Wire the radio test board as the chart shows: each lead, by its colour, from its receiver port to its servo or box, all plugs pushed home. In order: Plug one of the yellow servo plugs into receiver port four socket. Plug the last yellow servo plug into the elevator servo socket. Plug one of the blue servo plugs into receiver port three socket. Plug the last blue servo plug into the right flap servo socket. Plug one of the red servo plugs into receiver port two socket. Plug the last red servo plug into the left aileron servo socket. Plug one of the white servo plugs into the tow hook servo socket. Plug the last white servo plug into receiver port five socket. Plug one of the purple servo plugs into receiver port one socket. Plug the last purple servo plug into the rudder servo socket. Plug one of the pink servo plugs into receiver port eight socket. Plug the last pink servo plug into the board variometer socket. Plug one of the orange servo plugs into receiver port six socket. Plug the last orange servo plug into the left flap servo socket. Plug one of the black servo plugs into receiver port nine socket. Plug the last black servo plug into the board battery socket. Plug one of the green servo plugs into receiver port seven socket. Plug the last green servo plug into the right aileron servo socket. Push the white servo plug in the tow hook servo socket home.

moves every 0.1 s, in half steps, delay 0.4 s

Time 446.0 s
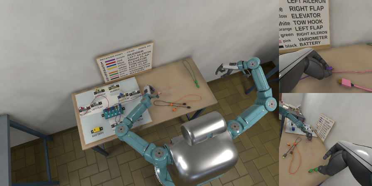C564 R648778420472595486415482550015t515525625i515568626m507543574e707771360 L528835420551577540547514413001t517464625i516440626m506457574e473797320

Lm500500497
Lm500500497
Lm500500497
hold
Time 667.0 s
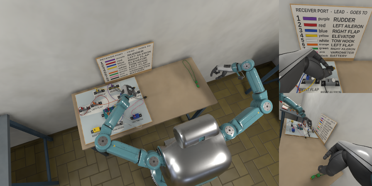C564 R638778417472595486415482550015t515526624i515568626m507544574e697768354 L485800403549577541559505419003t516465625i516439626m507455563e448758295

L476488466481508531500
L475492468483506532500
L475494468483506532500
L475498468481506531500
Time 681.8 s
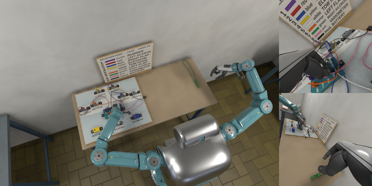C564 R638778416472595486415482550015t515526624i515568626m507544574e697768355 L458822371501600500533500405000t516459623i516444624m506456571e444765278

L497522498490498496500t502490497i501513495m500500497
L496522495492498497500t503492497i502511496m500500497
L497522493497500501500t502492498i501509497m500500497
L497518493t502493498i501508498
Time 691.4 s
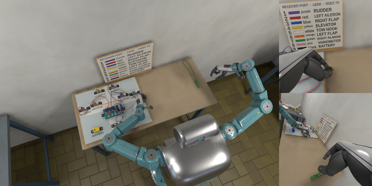C564 R638778417472595486415482550015t515526624i515568626m507544574e697768354 L510829401541574553555527421004t517467624i516440626m507456567e453793304

L500480500e496482502
L496458500499500502500
L488436500494500506500
L481424500490500513500
L469412500487500518500t501495499
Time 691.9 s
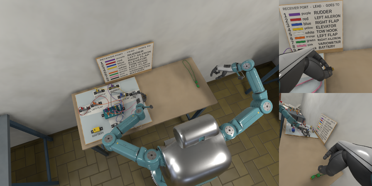C564 R638778417472595486415482550015t515526624i515568626m507544574e697768354 L510828401542574553555527421004t517467624i516440626m507456565e453791304

L460408501483500520500e494420506
L450408502481500523500
L445410501480502525500
L441416501479502527500
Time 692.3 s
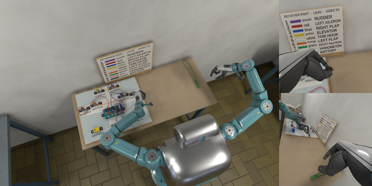C564 R638778417472595486415482550015t515526624i515568626m507544574e697768354 L507813401536579550553527419004t517467624i516440626m507456565e451780305

L438418501479500527500
L434420499479500527500t500494498
L432422500480500525500e514446508
L432424500481500526500
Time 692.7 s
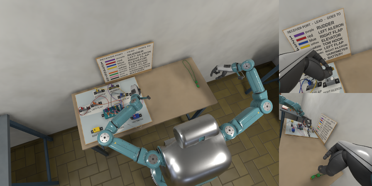C564 R638778417472595486415482550015t515526624i515568626m507544574e697768354 L495794401522590538548524416004t517467624i516440626m507456565e451765305

L432426500481500526500t501493498i501507498m500499499
L431426502481500526500t501492498i501508497m500499498
L431426502482500524500t501491498i501510497
L432424500483500523500t500490497i501511497
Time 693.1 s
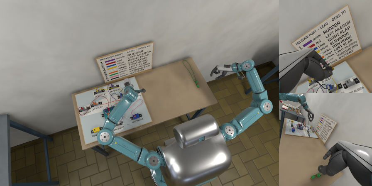C564 R638778417472595486415482550015t515526624i515568626m507544574e697768354 L480777401504597524544520412004t518467624i516440626m507456565e454754307

L432424500485500521500t500488496i501512496m500500499
L433422501487500518500i502512496
L441426501490500515500i502513496e538452522
L463452498494500510500
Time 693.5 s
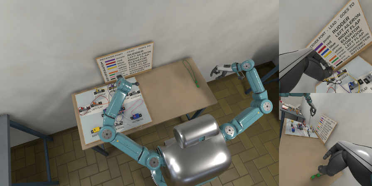C564 R638778417472595486415482550015t515526624i515568626m507544574e697768354 L465761401486598511540516410004t518466624i516440625m507455564e459745311

hold
Lt500491497i502511496
Lt499495499i501507498
Lt499496499i501506498m500500501
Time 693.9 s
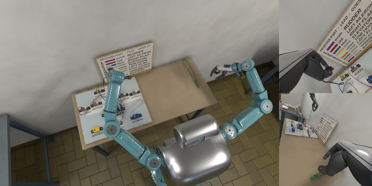C564 R638778417472595486415482550015t515526624i515568626m507544574e697768354 L451745401475597502539512408003t518466624i515440626m507455563e466737315

hold
Lm500500502
hold
hold
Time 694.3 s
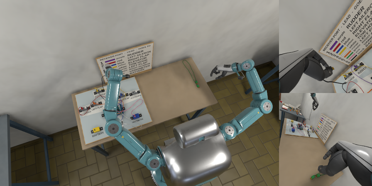C564 R638778417472595486415482550015t515526624i515568626m507544574e697768354 L450744400474596501538512408004t518466624i516440626m507455563e466737315

hold
hold
L473512483499494497500
L446524466500490496500
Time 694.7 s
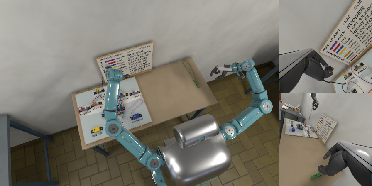C564 R638778417472595486415482550015t515526624i515568626m507544574e697768355 L450745400474596501538512408004t518467624i516440626m507455565e466737315

L435530457499488494500
L436530455499488494500
L439530457499488494500
L438530456499488494500
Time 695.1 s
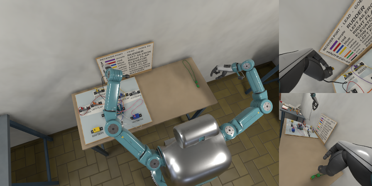C564 R638778417472595486415482550015t515526624i515568626m507544574e697768354 L447746398475597500541511410004t518467624i516440626m507455565e463739312

L437530458499488494500
L437530458499488494500e481514467
L438530456499488494500
L438528456499488494500
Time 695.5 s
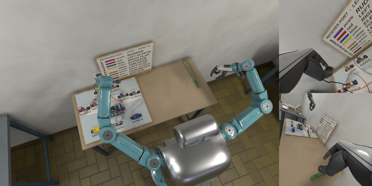C564 R638778417472595486415482550015t515526624i515568626m507544574e697768354 L433753389479598498549509414004t518467624i516440626m507455565e456744305

L437530458499488494500
L437530458499488494500
L438528456499488494500
L442532457499490494500
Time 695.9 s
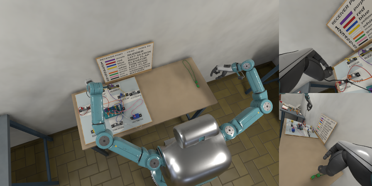C564 R638778417472595486415482550015t515526624i515568626m507544574e697768354 L419759379483598495557506418004t518467624i516440626m507455565e452747298

L470546460496498502500
L503562462494506510500
L519564458490510515500
L521558454489512517500t499493498i501507498
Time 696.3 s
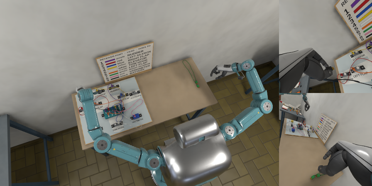C564 R638778417472595486415482550015t515526624i515568626m507544574e697768354 L406766370488599493564502424004t518467624i516440626m507455565e449751294

L523552451489514514500t499492498i501508498m500500499
L525552449489514514500t500490497i502510497
L523550448489514517500t500489497i502511497m500500498
L523550448487514518500t500489497i502513496
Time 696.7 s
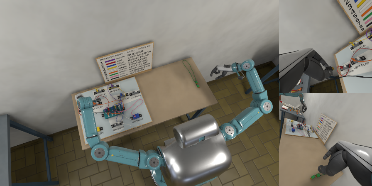C564 R638778417472595486415482550015t515526624i515568626m507544574e697768354 L406778361480597489561504421004t518467624i516440626m507455565e445760280

L525550449487514518500t500488496
L523554451488514516500
L521560452490514515500
L519566455490514515500
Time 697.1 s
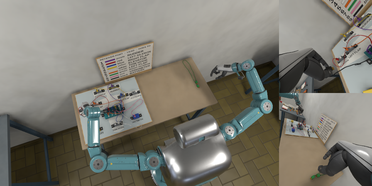C564 R638778417472595486415482550015t515526624i515568626m507544574e697768354 L410789350466593484552504415003t518466624i516440626m507455563e445766266

L516570463490512513500
L514570471491510511500e511516467
Re497506501 L510562480t500491497i502511496e509516478
L505552489498502503500t500495499i501507498
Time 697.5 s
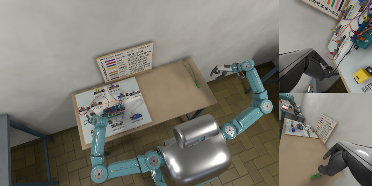C564 R638778417472595486415482550015t515526624i515568626m507544574e697768354 L414801339452586481542503409003t518465624i515440626m507455563e447771253

L502538497t500496499i501506498m500500501
L501530498
L500516500m500500502
L500506500
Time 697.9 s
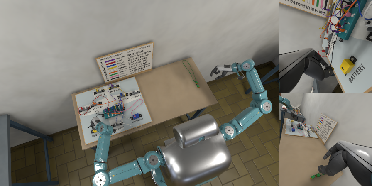C564 R638778417472595486415482550015t515526624i515568626m507544574e697769355 L416815334445581480537502407003t518466624i516440626m507455563e449774248

hold
hold
hold
L500506500494508501500
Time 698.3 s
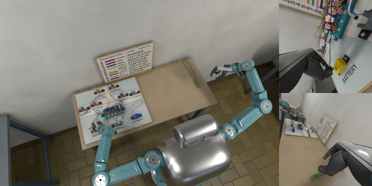C564 R638778417472595486415482550015t515526624i515568626m507544574e697769355 L416820333445581480536502407004t518467624i516440626m507455564e449774248

L503512499489516503500
L503512499491512504500
L500508500494504501500
L499506502492498497500
L499504502490496496500
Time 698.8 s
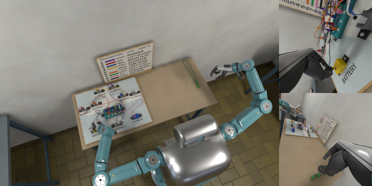C564 R638778417472595486415482550015t515526624i515568626m507544574e697769355 L416821333444580480533499405004t518467624i516440626m507455565e449774247

L498504499504494500500
L499504497519494507500t500494498
L501504498517494506500t500492498i501508498
L500504500504496500500t501491497i501509497m500500499
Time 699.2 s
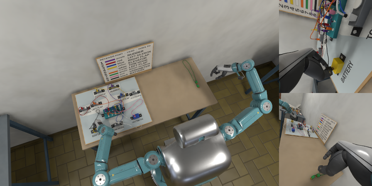C564 R638778416472595486415482550015t515526624i515568626m507544574e697769355 L416822333443579477530493405004t518467624i516440626m507455565e448774250

L499506502494500499500t501490497i501510497
L498504499489502495500t502489496i502512496m500500498
L498504499t502488496i502513496
L498504499497500498500
